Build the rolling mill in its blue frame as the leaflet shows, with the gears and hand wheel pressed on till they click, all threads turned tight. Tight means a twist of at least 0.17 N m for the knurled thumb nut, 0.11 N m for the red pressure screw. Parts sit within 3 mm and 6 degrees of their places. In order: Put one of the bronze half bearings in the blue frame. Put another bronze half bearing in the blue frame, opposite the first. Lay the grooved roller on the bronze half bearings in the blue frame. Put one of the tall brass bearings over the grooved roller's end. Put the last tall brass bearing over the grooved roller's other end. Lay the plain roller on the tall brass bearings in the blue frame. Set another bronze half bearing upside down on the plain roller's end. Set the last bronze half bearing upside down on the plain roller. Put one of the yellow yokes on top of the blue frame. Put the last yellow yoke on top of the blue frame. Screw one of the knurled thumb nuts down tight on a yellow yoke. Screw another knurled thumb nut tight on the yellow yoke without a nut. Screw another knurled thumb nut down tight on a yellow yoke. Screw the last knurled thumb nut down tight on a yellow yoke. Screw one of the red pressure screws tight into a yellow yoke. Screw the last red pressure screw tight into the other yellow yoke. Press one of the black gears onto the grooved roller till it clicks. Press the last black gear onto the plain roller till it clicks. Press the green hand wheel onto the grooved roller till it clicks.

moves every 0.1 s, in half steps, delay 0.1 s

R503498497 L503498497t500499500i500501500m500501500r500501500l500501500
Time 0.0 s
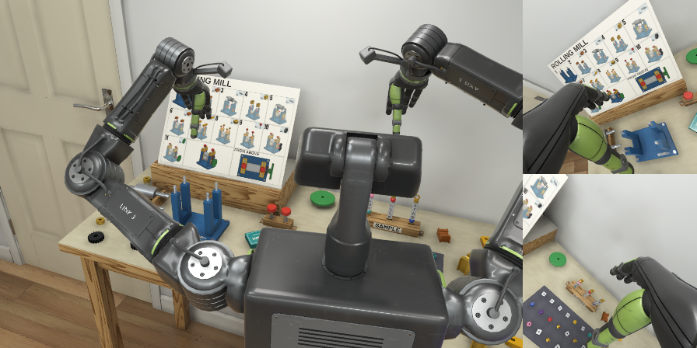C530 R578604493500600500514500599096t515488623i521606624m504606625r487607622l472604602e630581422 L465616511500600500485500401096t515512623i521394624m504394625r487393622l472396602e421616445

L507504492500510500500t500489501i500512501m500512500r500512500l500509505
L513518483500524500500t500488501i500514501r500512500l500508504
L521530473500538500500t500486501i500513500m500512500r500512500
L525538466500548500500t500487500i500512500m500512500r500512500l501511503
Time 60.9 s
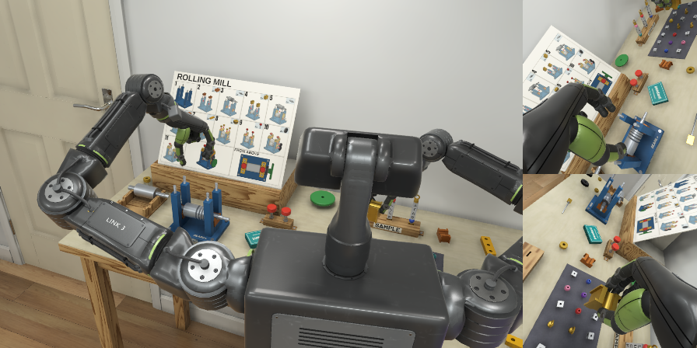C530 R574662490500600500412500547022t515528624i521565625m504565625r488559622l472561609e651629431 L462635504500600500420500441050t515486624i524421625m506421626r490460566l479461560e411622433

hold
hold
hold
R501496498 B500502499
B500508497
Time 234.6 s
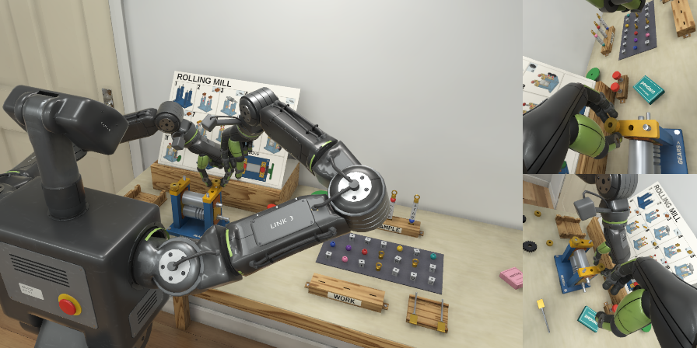C530 R486635489500600500458500591035t515522624i524572626m506571626r490540566l479539560e542602408 L472663520502600501401502484022t515470624i523433625m506433625r490457556l478458551e374638521

L478494518499500502500t500502500r500502504l501502503e485490502
L465494525t500503500l500501503
L475496486l500501502
L497498441499500502500i498509498r500500502l500500502
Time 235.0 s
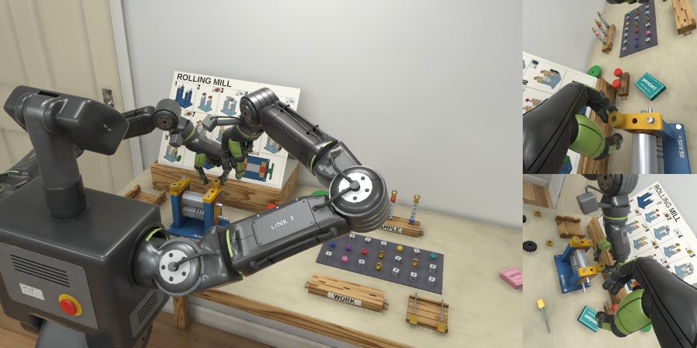C530 R486635489500600500458500591035t515522624i524572626m506571626r490540566l479539560e542602408 L469663523502600500401502484028t515472624i526425626m506433625r490458559l478459553e371637521

L533498445i498514498r500500502
L559500478499502502500i498512498
L542498540i499501500m501506499r500500502l501501502
L505498575i500497501m501501500r500500502l501501503
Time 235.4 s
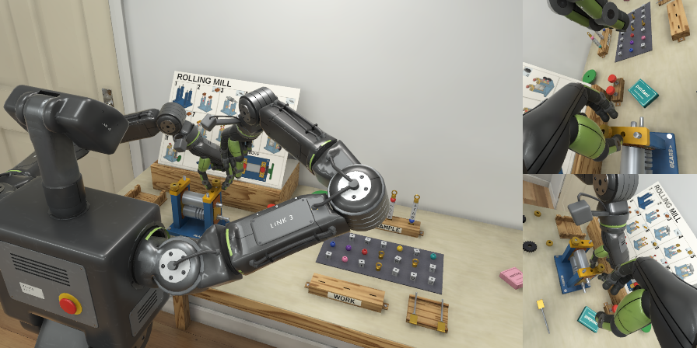C530 R486635489500600500458500591035t515522624i524572626m506571626r490540566l479539560e542602408 L475663516501600500401501484025t515474624i523436624m506431625r490459561l478459555e377636520

L457500560r500500502
L427502526t489493500m500499500r500500502
L451502462t492493499l500500501e451498504
L492496422t498498500r500501501
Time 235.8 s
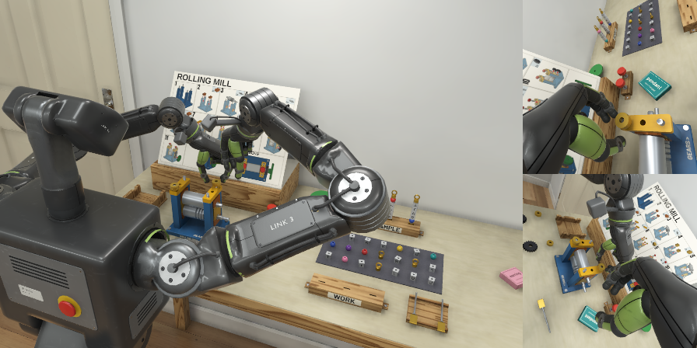C530 R486635489500600500458500591035t515522624i524572626m506571626r490540566l479539560e542602409 L469663525501600500401501483028t517476624i523432625m507433625r490459563l479460558e372637521

L540496429t499500500i501508499r500501501
L562498468i501514498
L542496534i500504499m501505499
L502500576i500499500m500501500r500500501l500500501
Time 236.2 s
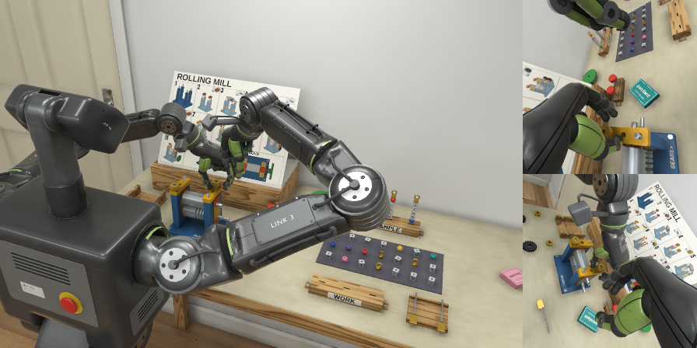C530 R486635489500600500458500591035t515522624i524572626m506571626r490540566l479539560e542602408 L475663516501600501401501483027t515474624i524433625m506431625r490460565l479461559e377635520

L456502564
L427502528
L451500462t490493499
L494498421t498498500
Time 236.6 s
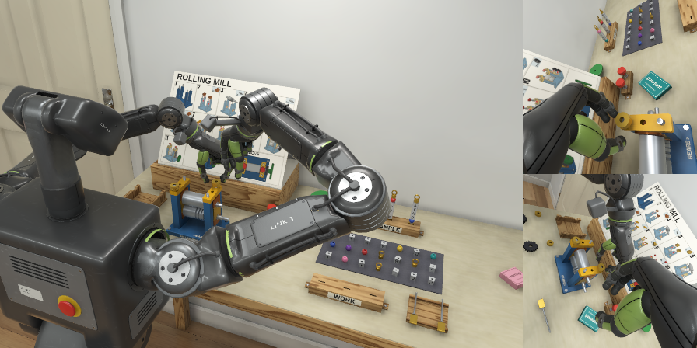C530 R486635489500600500458500591035t515522624i524572626m506571626r490540566l479539560e542602409 L469663526501600500401501483029t517476625i524432625m506432625r490460566l478461559e372637521

L541498427i501508499e542486498
L562498468i501514498
L542496534i500504499m501505499
L504498576i501500500m500501500
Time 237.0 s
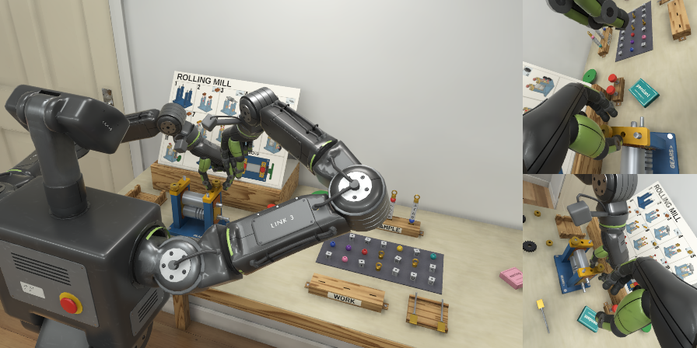C530 R486635489500600500458500591035t515522624i524572626m506571626r490540566l479539560e542602408 L475663516501600501401501483027t514474625i524433625m506431625r490460566l478461559e377635520

L456500564i500498500
L427502528t487495499
L451502462t491493498
L494498421t498499499
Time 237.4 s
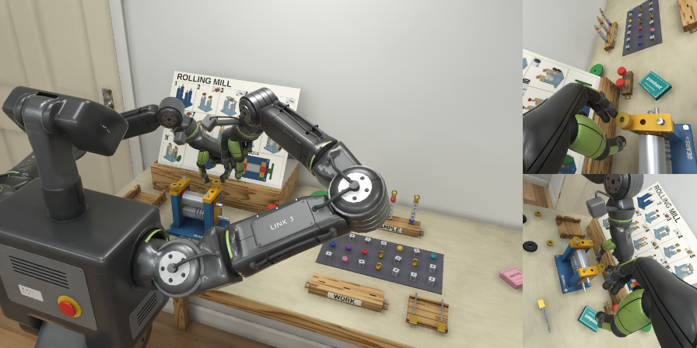C530 R486635489500600500458500591035t515522624i524572626m506571626r490540566l479539560e542602409 L469663525501600500401501483028t516475625i524432625m506432625r490460566l478461559e372637521

L541498427i501508500
L562498468t501501500i500514499
L542496535i500504500m501505499
L502498578i500500499e506496500
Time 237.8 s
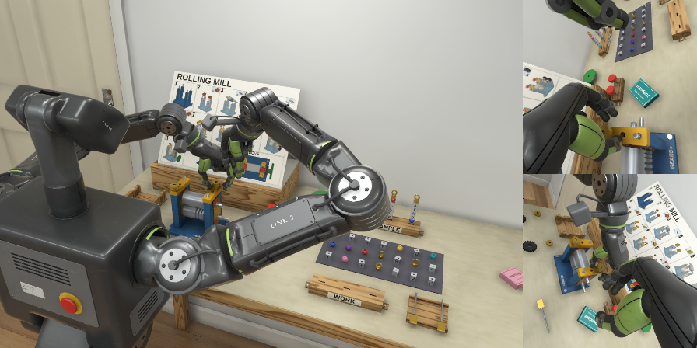C530 R486635488500600500458500591035t515522624i524572626m506571626r490540566l479539560e542602408 L475663516501600501401501483027t514474624i524432626m506431626r490460566l478461559e378636520

L456502564t497498500i500498500
L429502529
L453502461t492493499m500499500
L494498421t498498500
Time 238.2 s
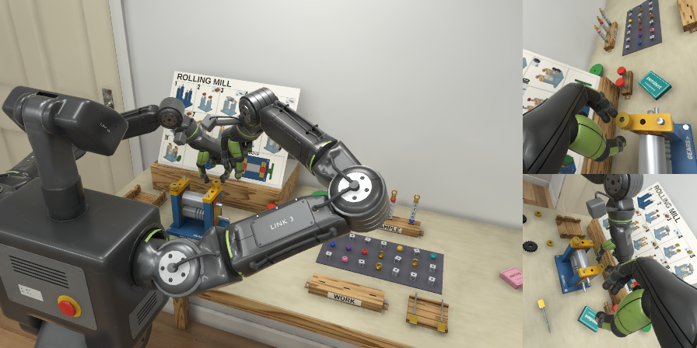C530 R486635489500600500458500591035t515522624i524572626m506571626r490540566l479539560e542602409 L469663526501600500401501483028t516476625i524432625m506433625r490460566l478461559e372637521

L541498427i501508499
L562496468t501501500i500513498m501503499
L542496535i500504499m500505498
L502500578i501500500m500501500
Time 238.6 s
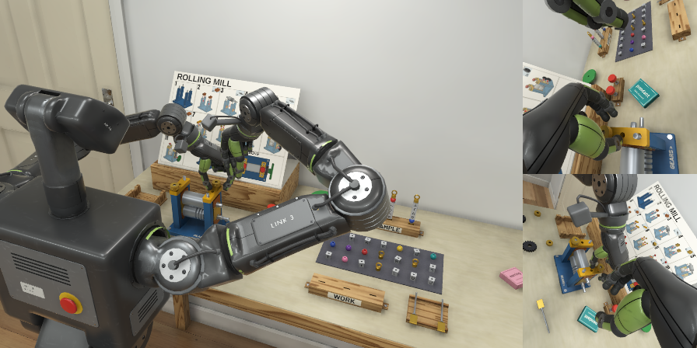C530 R486635488500600500458500591035t515522624i524572626m506571626r490540566l479539560e542602408 L475663516501600501401501483027t514474624i524433625m506431626r490460566l478461559e378636520

L454502563i500499501e463502506
L427502528t489495500
L453500463t491493499i500499500
L494498421t497498500
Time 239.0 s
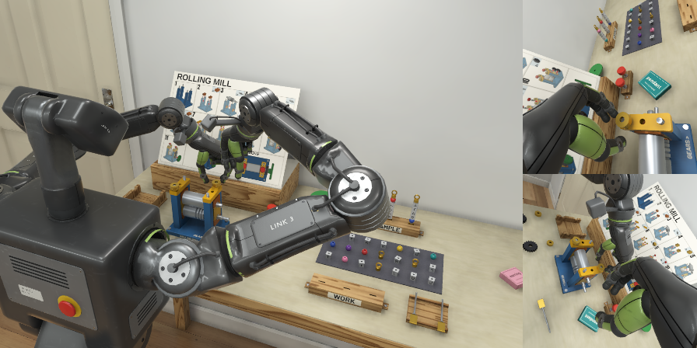C530 R486635489500600500458500591035t515522624i524572626m506571626r490540566l479539560e542602409 L469663525501600500401501483029t517476625i524432626m506432626r490460566l478461559e372637521

L541498427t499500500i501508499
L562498468i500513498
L542496535i500504499m501505498
L505500575i500500499
